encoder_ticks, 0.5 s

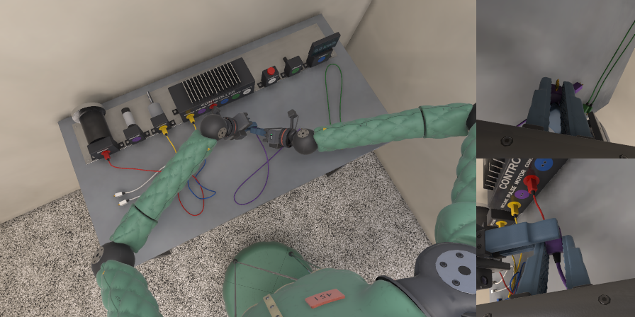R joints 49 61 -93 119 -13 -28 -46, 647 -193 84, 69 50 -52, -1 -71 -70, 17. L joints 42 20 -67 96 -112 55 56, 669 -188 84, -1 -71 -71, -2 -71 71, 12. Torso joints 863. Base. Camera 317 57 1141, 24 -13 -96, -45 -89 1
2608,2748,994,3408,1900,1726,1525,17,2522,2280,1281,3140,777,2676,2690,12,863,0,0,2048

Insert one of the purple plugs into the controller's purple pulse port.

2608,2747,995,3408,1900,1725,1526,0,2522,2280,1281,3139,780,2676,2689,23,863,0,0,2048
